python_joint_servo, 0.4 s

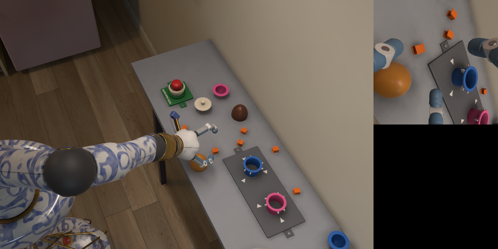R joints 43 54 51 118 14 -20 -1, 631 73 97, 69 34 -64, 66 -65 37, 79, tips 0 -48 146, 41 24 147, -41 24 147. Torso joints 542. Base. Camera 410 -612 1181, 14 57 -81, 97 -23 0
arm.servo_j([0.757, 0.940, 0.897, 2.066, 0.242, -0.341, -0.019])
arm.gripper.move(0.079)
arm.move_thumb(0.000, -0.048, 0.146)
arm.move_index(0.041, 0.024, 0.147)
arm.move_middle(-0.041, 0.024, 0.147)
torso.move(0.542)
base.move(0.000, 0.000, 0.000)

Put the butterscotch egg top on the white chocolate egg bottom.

arm.servo_j([0.800, 1.018, 0.891, 2.089, 0.169, -0.386, -0.033])
arm.gripper.move(0.080)
arm.move_index(0.042, 0.024, 0.147)
